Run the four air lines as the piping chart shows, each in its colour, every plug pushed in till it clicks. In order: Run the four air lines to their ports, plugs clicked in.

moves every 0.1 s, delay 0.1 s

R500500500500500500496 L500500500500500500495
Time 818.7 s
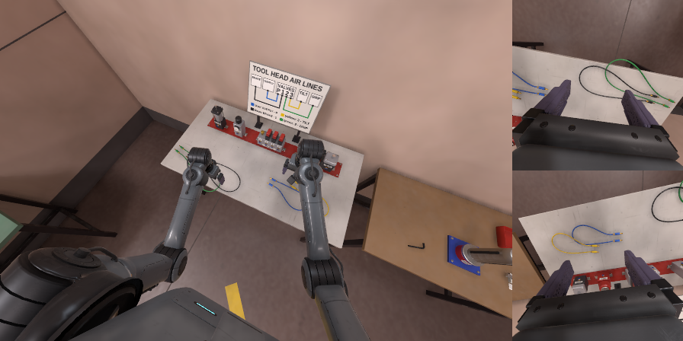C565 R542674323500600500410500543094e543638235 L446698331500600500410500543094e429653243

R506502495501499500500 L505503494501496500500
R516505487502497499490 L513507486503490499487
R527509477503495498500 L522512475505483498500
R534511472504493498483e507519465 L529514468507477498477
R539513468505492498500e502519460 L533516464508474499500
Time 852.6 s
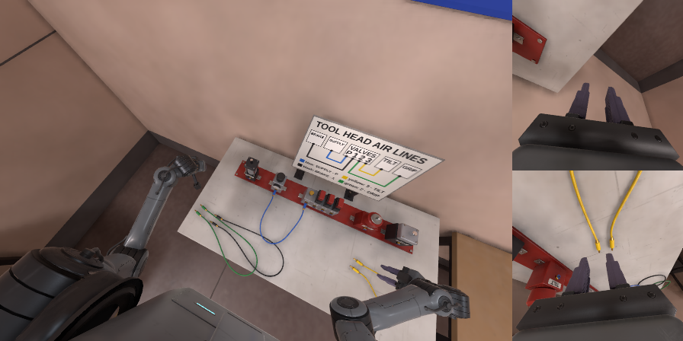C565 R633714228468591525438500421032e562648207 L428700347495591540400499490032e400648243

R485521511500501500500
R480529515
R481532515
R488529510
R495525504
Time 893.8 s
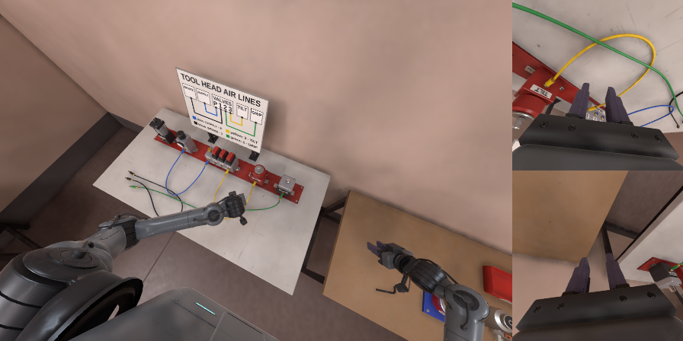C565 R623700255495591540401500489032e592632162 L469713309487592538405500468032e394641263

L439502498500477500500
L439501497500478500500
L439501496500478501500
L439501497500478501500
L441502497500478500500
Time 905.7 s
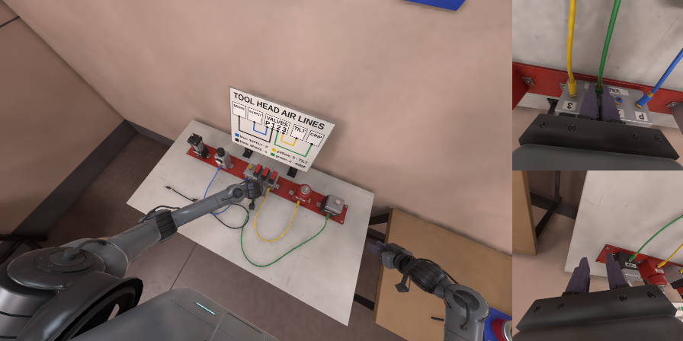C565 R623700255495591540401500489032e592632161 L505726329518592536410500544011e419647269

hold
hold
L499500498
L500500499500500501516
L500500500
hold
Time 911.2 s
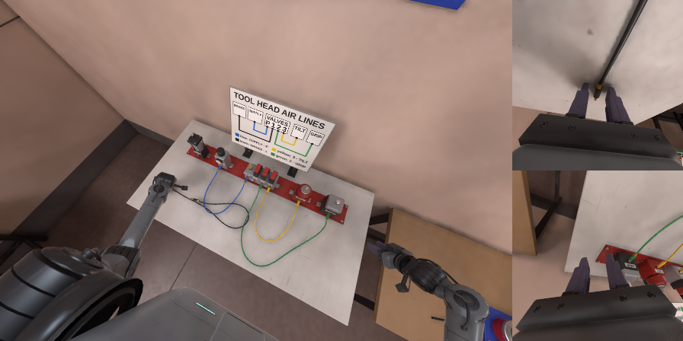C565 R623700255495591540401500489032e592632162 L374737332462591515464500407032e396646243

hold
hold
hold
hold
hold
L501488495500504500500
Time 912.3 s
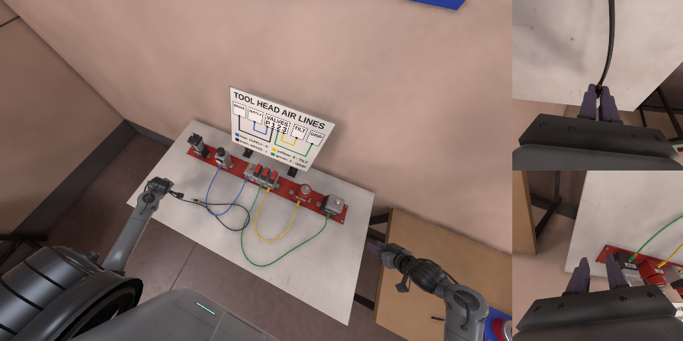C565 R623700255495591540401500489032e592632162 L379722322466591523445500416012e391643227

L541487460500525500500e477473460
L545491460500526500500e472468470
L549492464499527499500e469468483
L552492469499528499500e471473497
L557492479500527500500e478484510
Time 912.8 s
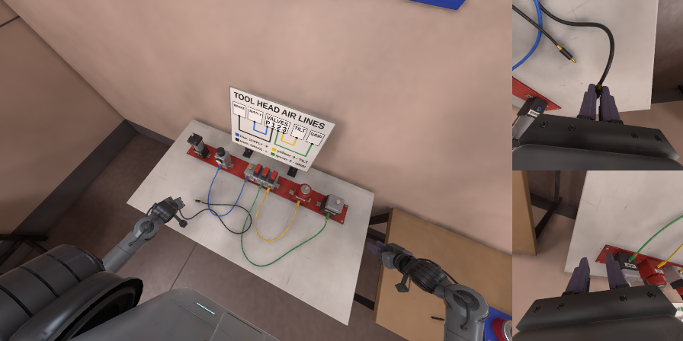C565 R623700255495591540401500489032e592632162 L403715302481591536412500453012e377628209

L561493489500525500500e487496521
L562493502500523499500e497508528
L561493511500522499500
L559494517500520500500
L558495522500518500500
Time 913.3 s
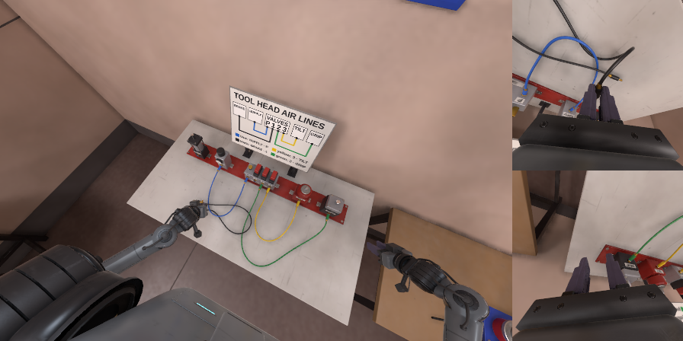C565 R623701255495591540401500489032e592632162 L436711300499591541400500497012e372628221

L556495527499516500500
L554495529499515499500
L554496530500514499500
L553496530500514500500
L550495528500513500500
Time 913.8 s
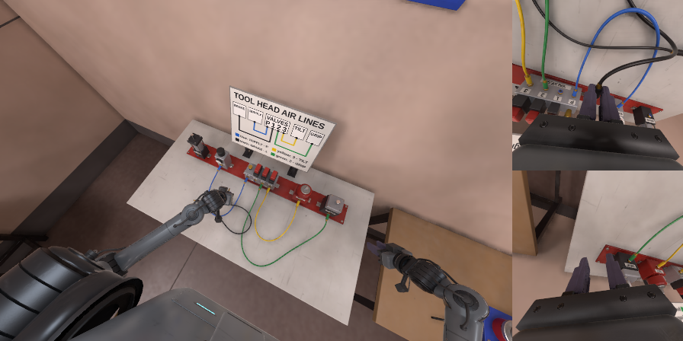C565 R623700255495591540401500489032e592632162 L464709314510591540403500524012e389643236

L545495524500512499500
L533497518500509499500
L522498512500506500500
L511499506500503500500
L504499503500501500500
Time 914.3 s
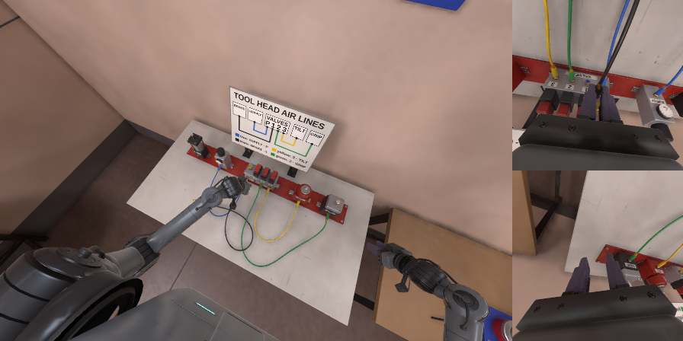C565 R623700255495591540401500489032e592632162 L486707326517591537410500543012e407650247

hold
L500500500
hold
hold
hold
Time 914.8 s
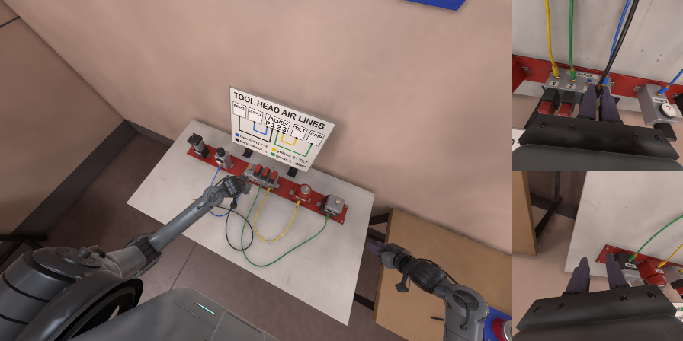C565 R623700255495591540401500489032e592632162 L486707326518591537410500543012e408650247

hold
hold
L504511499
L508522499
L509527499500501500500
L509527499
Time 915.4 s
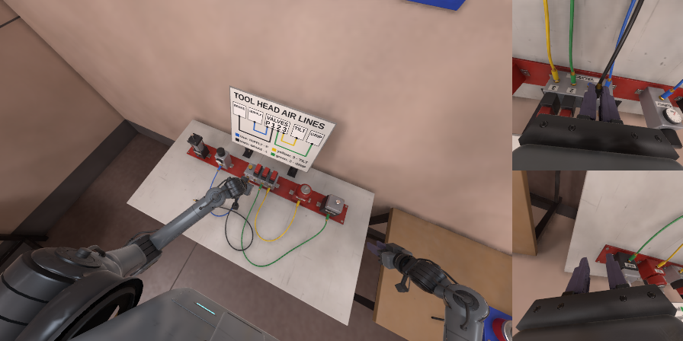C565 R623700255495591540401500489032e592632162 L488712326517591537410500543012e409650250

L508524500
L506520502
L505514503
L503509504
L502505504
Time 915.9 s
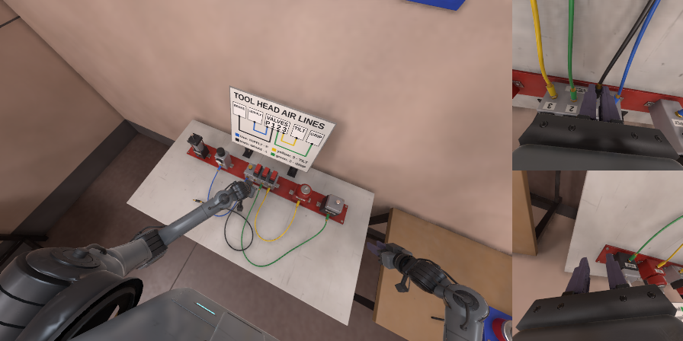C565 R623700255495591540401500489032e592632162 L492724327518591537410500544012e413650253

L502503505
L502501505
L502500504
L502500504
L503500505
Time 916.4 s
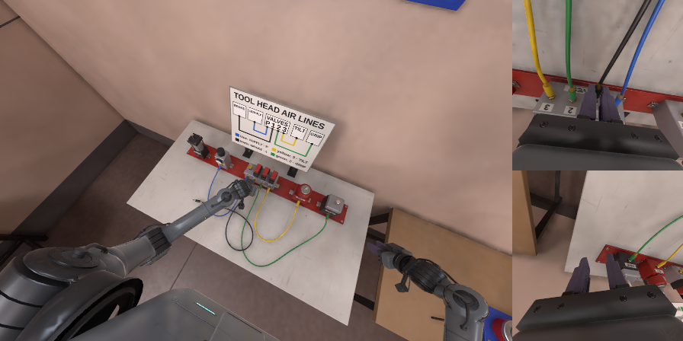C565 R623700255495591540401500489032e592632162 L493726329518591537410500544012e415651255

L504499506
L504499508
L505499511e504499509
L506498514502500499500
L507496515503500498500
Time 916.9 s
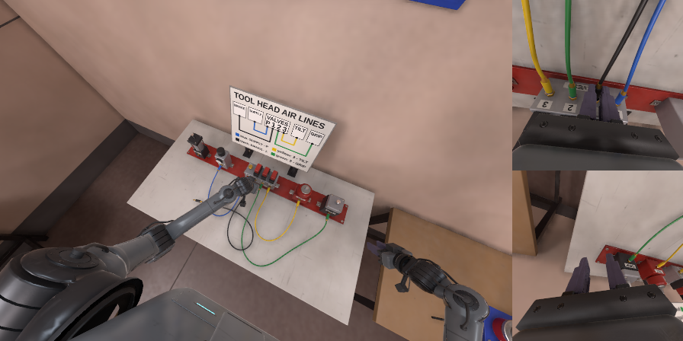C565 R623700255495591540401500489032e592632162 L495726332517592536410500544012e418650258

L508494517
L507494515503500498500
L506494513
L503497506502500498500
L499499500500500499500
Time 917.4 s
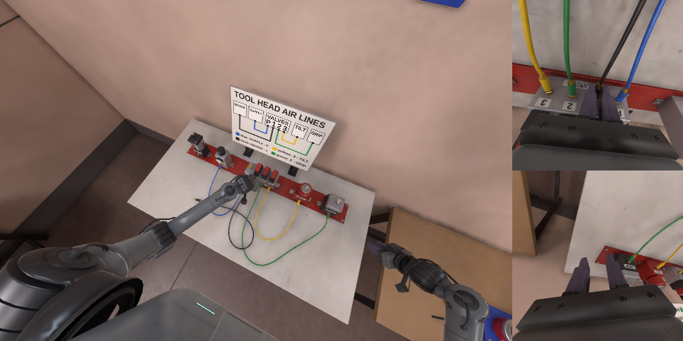C565 R623700254495591540401500489032e592632162 L495726334518592536410500544012e419650260

L499500498
L499500498
hold
hold
L500500499
L500500500500500501515
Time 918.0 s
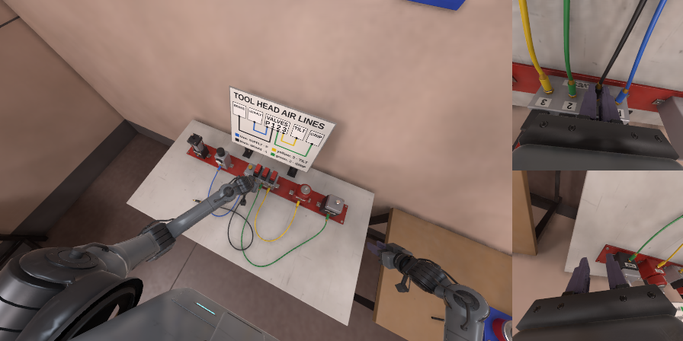C565 R623700255495591540401500489032e592632161 L495726333518591536410501544012e418650258

hold
L500500500500500500500
hold
hold
hold
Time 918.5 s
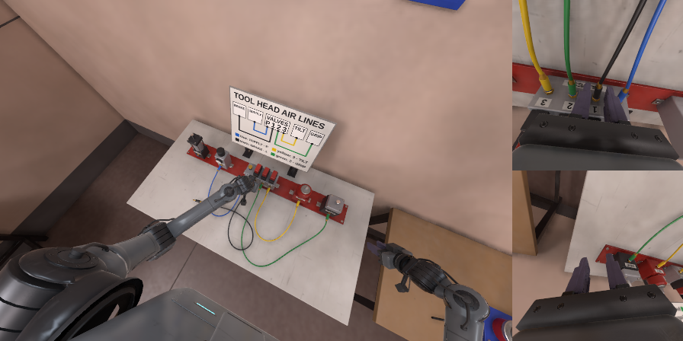C565 R623700255495591540401500489032e592632161 L495726334518591536410500544027e418650259

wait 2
L498488496500500500503
L495476492500499500505
L486471489500493500500
L478473487500487500500
L470482489500480500500
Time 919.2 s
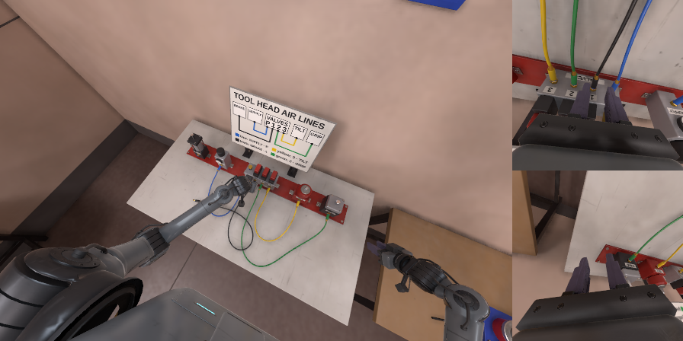C565 R623700255495591540401500489032e592632161 L491715330515591538407500538032e414650255

L465493491500474500500
L463499492500472500500
L463501492500472500500
L463502492500472501500
L463502492500472501500
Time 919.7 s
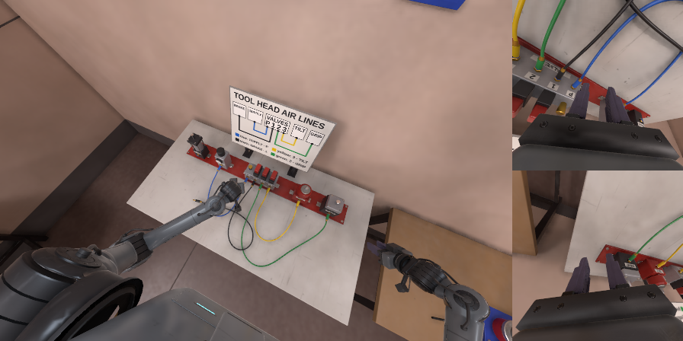C565 R623700255495591540401500489032e592632162 L471712325496592540401501489032e402648251

L463502492500472500500
L463502491500472500500
L464501490500472501500
L463501491500472501500
L464502491500472501500
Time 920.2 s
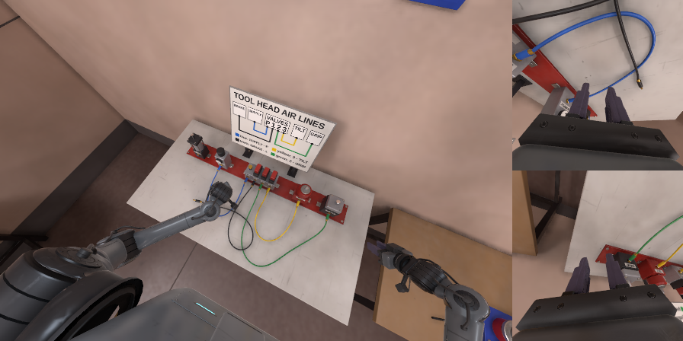C565 R623700255495591540401500489032e592632162 L453713320478591534418501443032e395645253

L464503489500472501500
L464506489500473500500
L463509490500474500500
L466515490500477500500
L471520492500481501500
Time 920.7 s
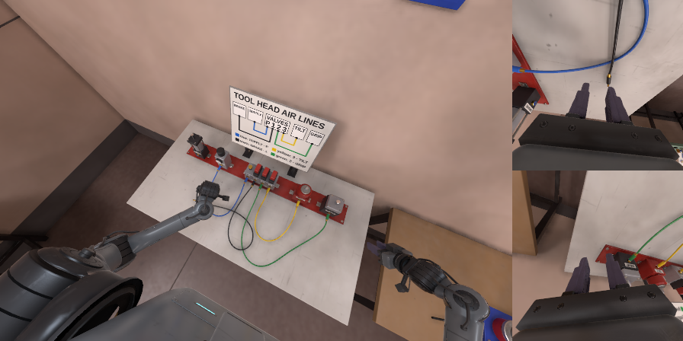C565 R623700255495591540401500489032e592632162 L430717314463592516462501408032e392644249

L478519493500487501500
L485514495500492500500
L491508498500496500500
L497504499
L499501500
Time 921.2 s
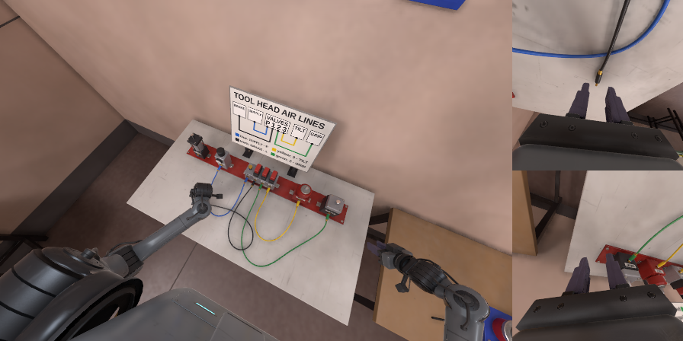C565 R623700255495591540401500489032e592632162 L421724312460591508480500402032e397647241

L500500500500500500500
hold
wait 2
L496509501500501500500
L492519502500502500500
L492522500500502500500e513505489
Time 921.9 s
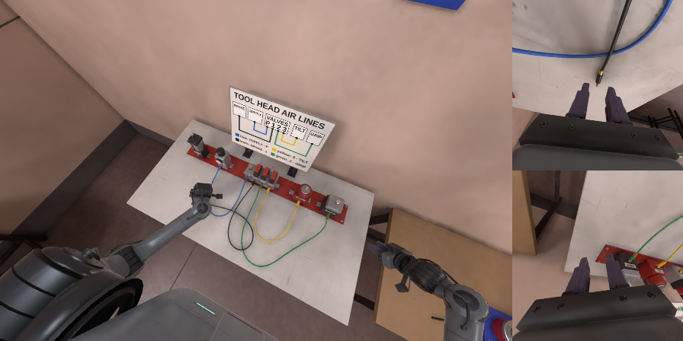C565 R623700255495591540401500489032e592632161 L420726312460591509479500402032e399648240

L494520501500502500500
L496517502
L500514501
L501507500
hold
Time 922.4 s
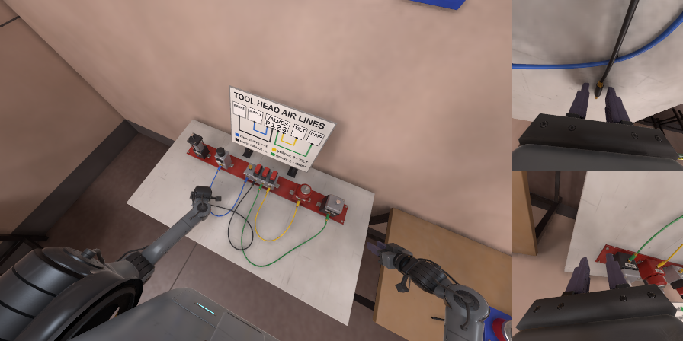C565 R623700255495591540401500489032e592632161 L418737312461591509477500403032e406650236

L499500499
L500501499500500500468
hold
hold
L500500500
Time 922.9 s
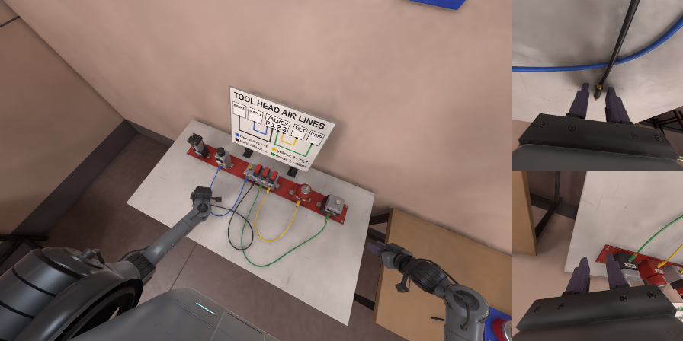C565 R623700255495591540401500489032e592632161 L418737312460591509477500403032e406650236

hold
hold
hold
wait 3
L499487505500503500500
L499473510500506500500
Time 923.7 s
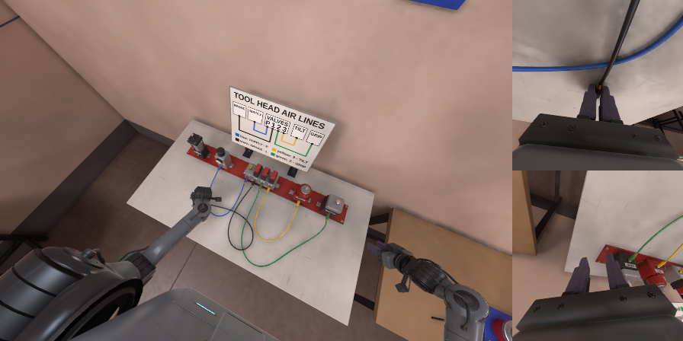C565 R623700255495591540401500489032e592632162 L418737312461591509477500403012e406650236

L497463516500509500500
L497460520500513500500
L497465525500520500500
L497474528500526500500
L498482529500528500500
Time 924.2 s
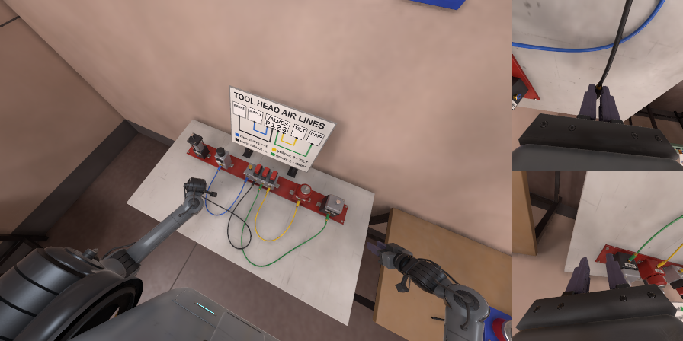C565 R623700255495591540401500489032e592632161 L417719322464591518455500411012e395646238

L498489528500529500500
L498492527501529500500
L498494526501529500500e518506492
L499495526500529500500e519506499
L499494526500529500500
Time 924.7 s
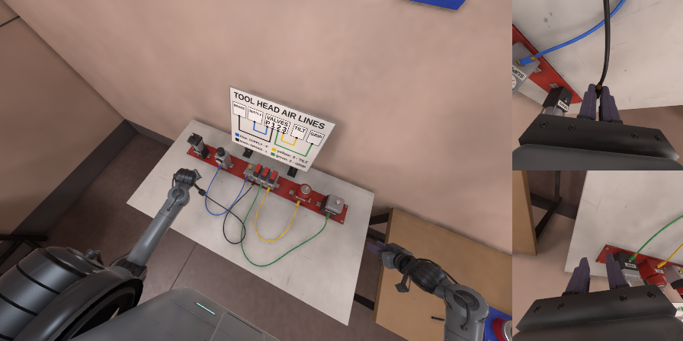C565 R623700255495591540401500489032e592632162 L416712337479591535414500448012e402649232

L499494525500530499500
L499495525500530499500
L500495525500529500500
L500495524500529500500
L499495522500527500500
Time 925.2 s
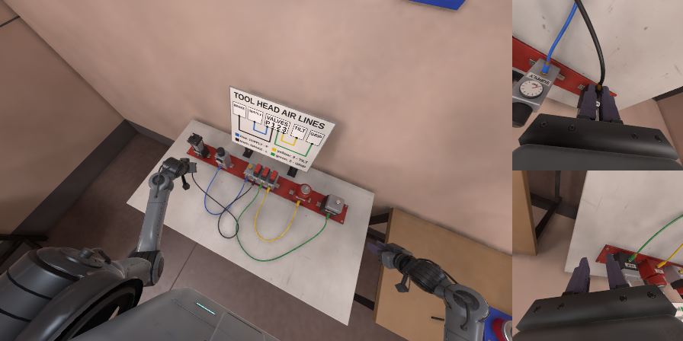C565 R623700255495591540401500489032e592632161 L415709351501591541400500503012e413652241

L499495520500524500500
L499496515500519500500
L500497509500513500500
L500499504499507500500
L500500502
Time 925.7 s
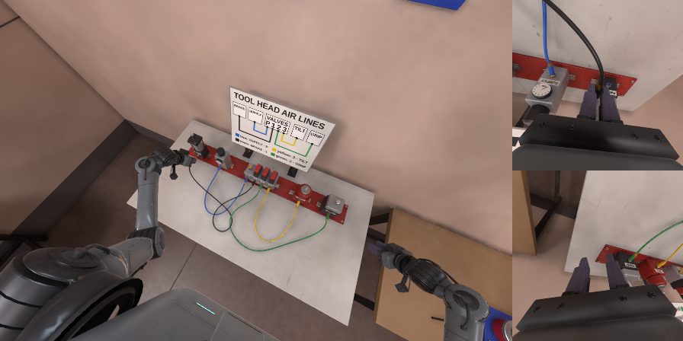C565 R623700255495591540401500489032e592632161 L415707361516591538409500540012e411649257

hold
hold
hold
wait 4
L493511504
L487522508
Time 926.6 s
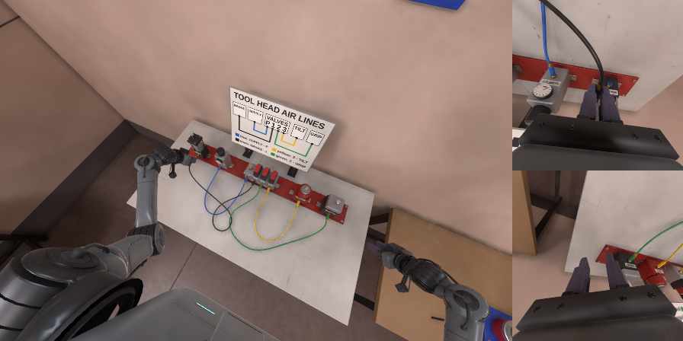C565 R623700255495591540401500489032e592632162 L415708362518591536410500544012e411649258

L484526510
L485527510
L489525510
L494520508
L498514506
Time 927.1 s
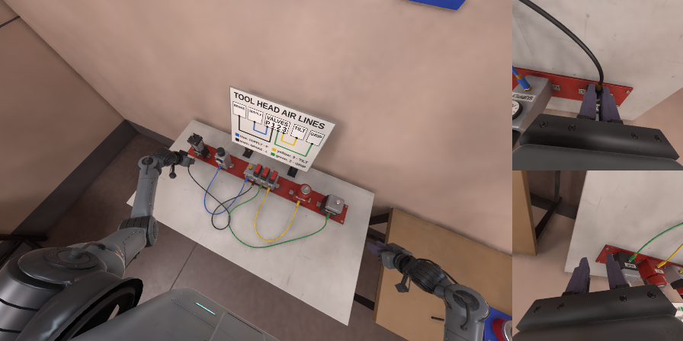C565 R623700255495591540401500489032e592632161 L407722367518591536410500544012e405646265

L500509506
L501505505
L502502505
L502501505
L502500504
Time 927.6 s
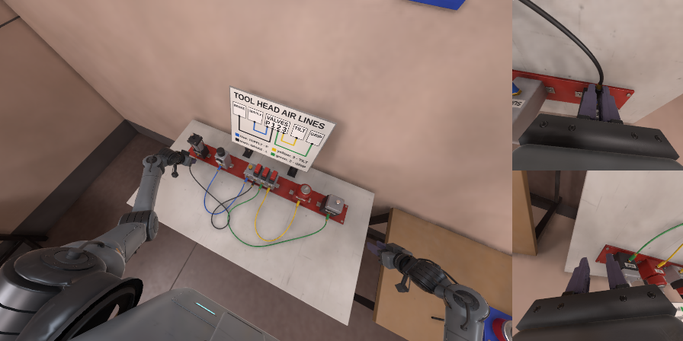C565 R623700255495591540401500489032e592632162 L408726370518591536410500544012e405644269

L503500504
L503500505
L503499507
L503499508
L505499511501500500500
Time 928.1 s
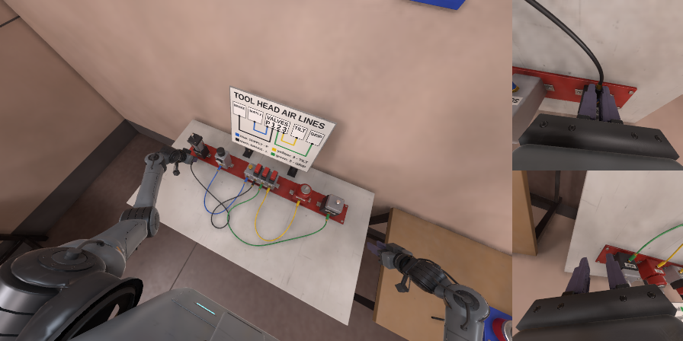C565 R623700255495591540401500489032e592632162 L409726372518592536410500544012e406643272

L506498513503500499500
L506496514
L507495517504500499500
L507494517
L505495512
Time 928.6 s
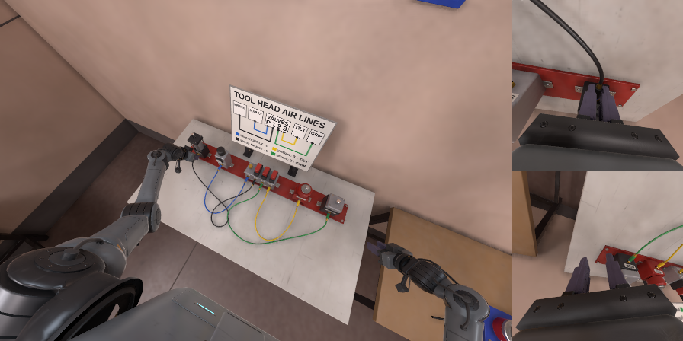C565 R623700254495591540401500489032e592632162 L411726375518591536410500544012e407642276

L502497506502500499500
L499499499501500500500
L498500497500500500500
hold
hold
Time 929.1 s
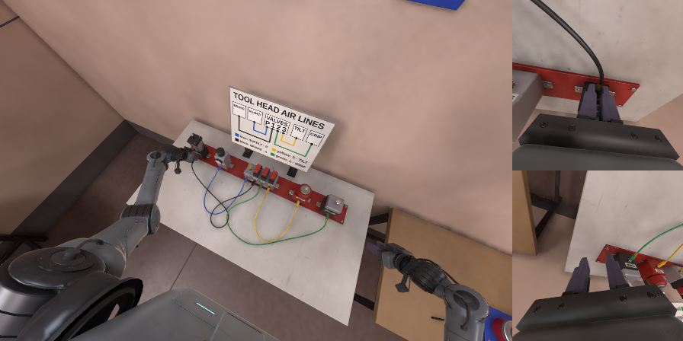C565 R623700255495591540401500489032e592632161 L410726375518591537410500544012e407642274

L500500499
L500500500500500500515
L500500500
hold
hold
hold
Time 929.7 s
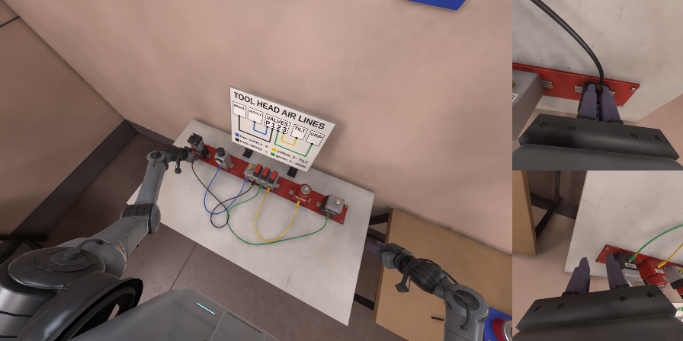C565 R623700255495591540401500489032e592632161 L410726375518591537410500544017e407642274

hold
hold
hold
L499489497
L497478493500500500507
L494471488
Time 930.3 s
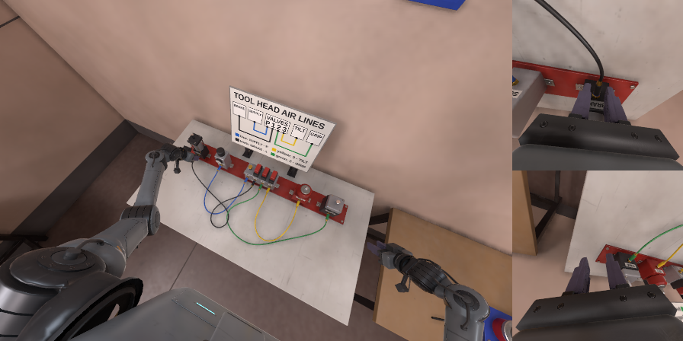C565 R623700255495591540401500489032e592632161 L410724375518591537410500544027e407643273

L493468485500500499515
L491469480
L489472476500500500525
L487474473
L487477473499500500505
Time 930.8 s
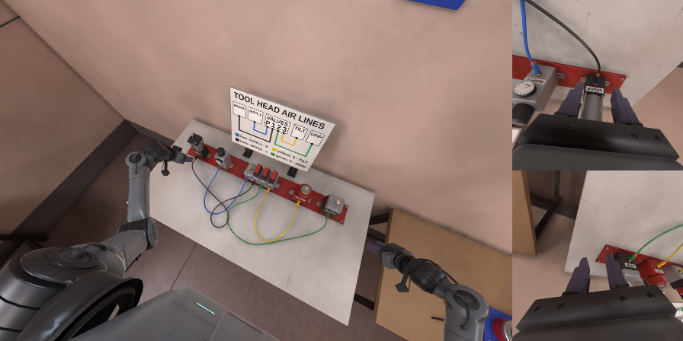C565 R623700255495591540401500489032e592632162 L406707365518591537410500544051e405647262

L489483478
L493488485
L497494492
hold
hold
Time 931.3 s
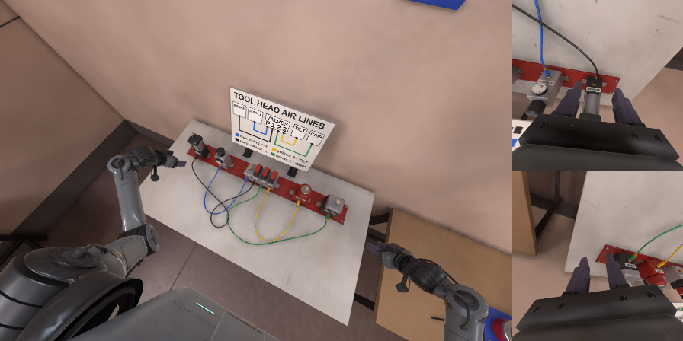C565 R623700255495591540401500489032e592632162 L400698355517591537410500544056e406648257

hold
hold
hold
hold
hold
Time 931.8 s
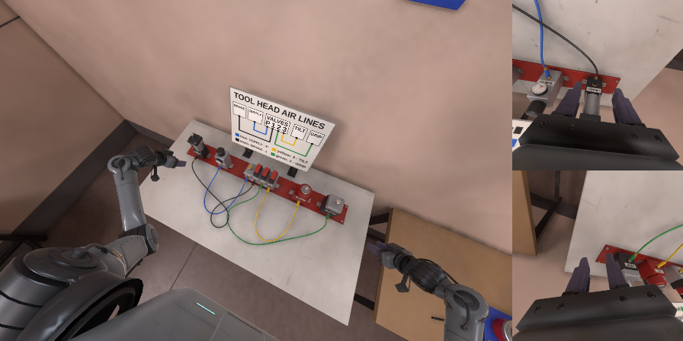C565 R623700255495591540401500489032e592632162 L400699355518591537410500544056e406648257

hold
hold
hold
hold
hold
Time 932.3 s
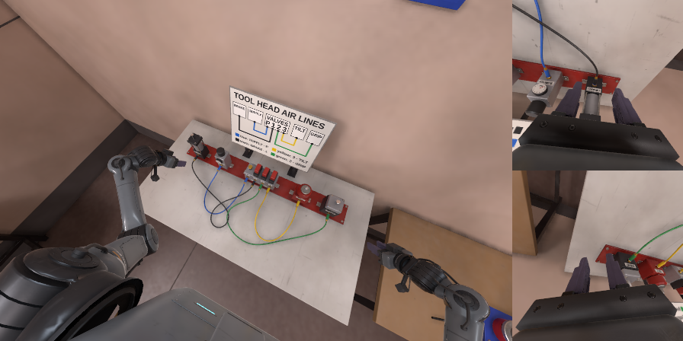C565 R623700255495591540401500489032e592632161 L400699355518591537410500544056e406648257

done
